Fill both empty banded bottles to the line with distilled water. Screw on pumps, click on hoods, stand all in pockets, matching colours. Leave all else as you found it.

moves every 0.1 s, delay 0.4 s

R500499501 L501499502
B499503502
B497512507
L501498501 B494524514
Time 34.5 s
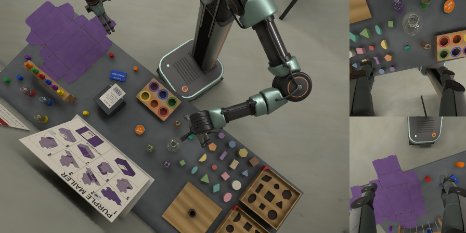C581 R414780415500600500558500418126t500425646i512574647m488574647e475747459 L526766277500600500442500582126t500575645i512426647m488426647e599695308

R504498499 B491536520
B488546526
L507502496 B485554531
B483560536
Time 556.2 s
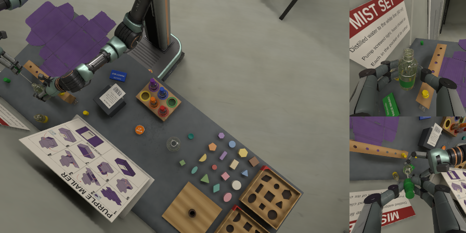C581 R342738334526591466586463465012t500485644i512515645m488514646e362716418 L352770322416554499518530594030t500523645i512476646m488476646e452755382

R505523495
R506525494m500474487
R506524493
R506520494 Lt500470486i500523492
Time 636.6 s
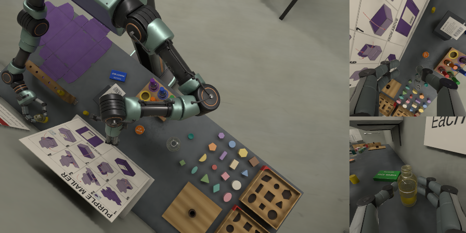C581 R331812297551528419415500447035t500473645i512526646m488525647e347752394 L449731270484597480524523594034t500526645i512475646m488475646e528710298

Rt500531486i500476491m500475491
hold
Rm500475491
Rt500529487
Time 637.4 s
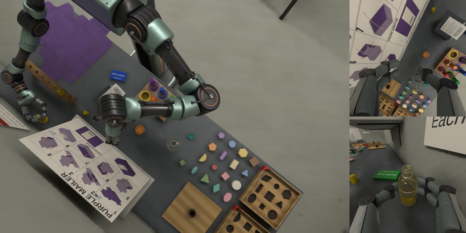C581 R331812297551528419415500447030t500477644i512524646m488524646e347752394 L449731270484597480524523594034t500526645i512475646m488475646e528710298

R500492501 L500503503
R501484502 L498507504
R501472502 L496515506
R503463503501500501500 L494521508
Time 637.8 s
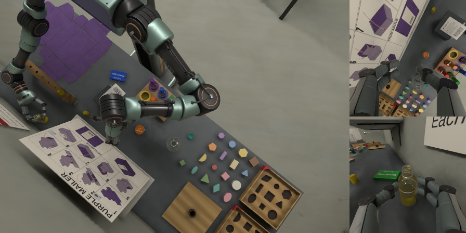C581 R331812297551528419415500447030t500477644i512524646m488524646e347752394 L449731270484597480524523594034t500526645i512475646m488475646e528710298

R508461504503499504500 L493524509
R514465506506498508500 L493523509
R516467506508498511500 L495519508
R516465504510499513500 L497513505499499500500
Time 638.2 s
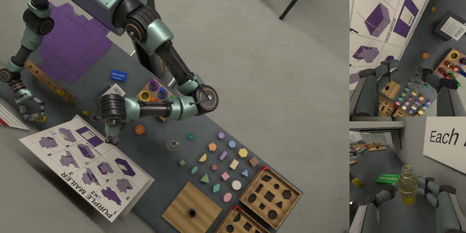C581 R331805297551528419415500447030t500477644i512524646m488524646e350756399 L448736271484597480524523594034t500526645i512475646m488475646e527713298

R514464502511499514500 L499508504
R512466500511500514500
R509471500509501512500
R505480501506502508500
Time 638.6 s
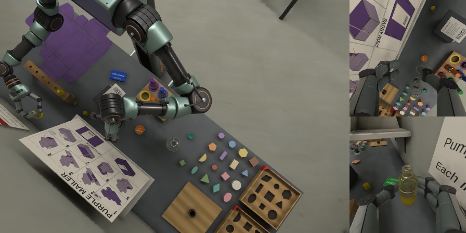C581 R337789300547545424417494445030t500477644i512524646m488524646e360763406 L445745274485597480523523594034t500526645i512475646m488475646e522727301

R502487502503501505500
hold
hold
L500499502
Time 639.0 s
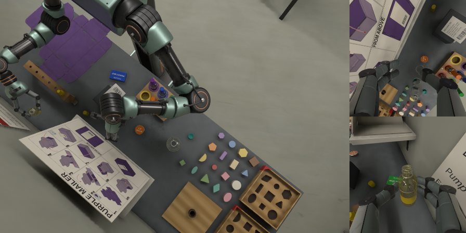C581 R341778300536562430418487445030t500477644i512524646m488524646e366763401 L445746274485597480523524594034t500526645i512475646m488475646e522728302

hold
hold
hold
hold
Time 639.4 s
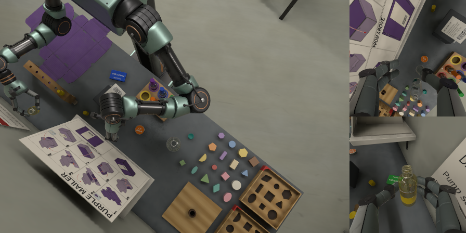C581 R341777300535563431418486445030t500477644i512524646m488524646e367763401 L445746274485597480523524594034t500526645i512475646m488475646e522728302

hold
B495496500
B485489500
B473480499
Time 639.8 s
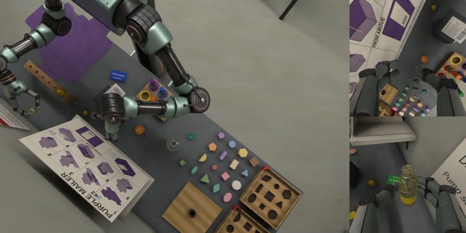C581 R341777300535563431418486445030t500477644i512524646m488524646e367763401 L445746274485597480523524594034t500526645i512475646m488475646e522728302

B464473499
B456467499
B450463499
B447461498
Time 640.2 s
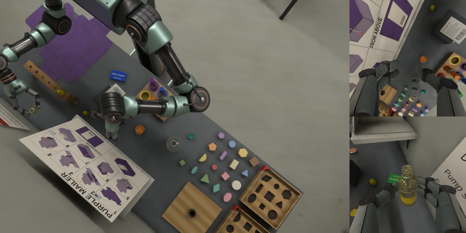C581 R341778305535564431418486445030t500477644i512524646m488524646e367763408 L445747279485597480523523595034t500526645i512475646m488475646e522728308

Ri500476491m500474490 B445460498
B449462499
B452465499
B459469499
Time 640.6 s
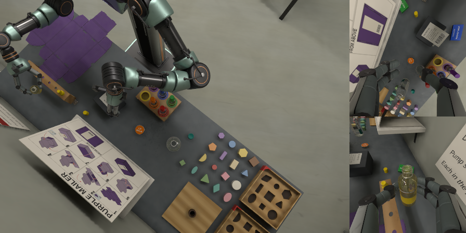C581 R341777332535563431418486445030t500477644i512524646m488524646e367763433 L445746306484597480523524594034t500526645i512475646m488475646e522728333

B466475499
B477483500
B488492500
hold
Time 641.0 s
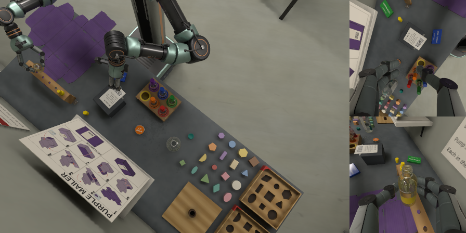C581 R341777357535563431417486446030t500477644i512524646m488523646e368763457 L445746331484597479524524594034t500526645i512475646m488475646e522728357

hold
hold
hold
hold
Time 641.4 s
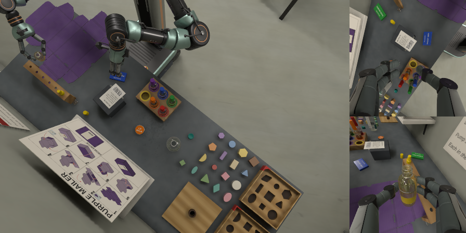C581 R342777366535563430417486446030t500477644i512524646m488523646e368763465 L445746339484597479524524594034t500526645i512475646m488475646e522728365

hold
hold
hold
hold
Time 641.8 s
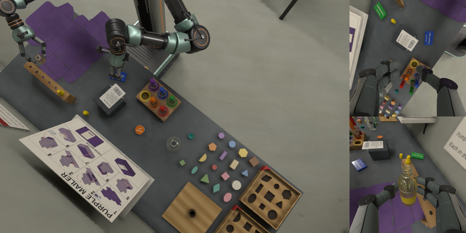C581 R342777364535563431417486446030t500477644i512524646m488523646e369763465 L445746337484597480524524594034t500526645i512475646m488475646e522728365

hold
hold
hold
hold
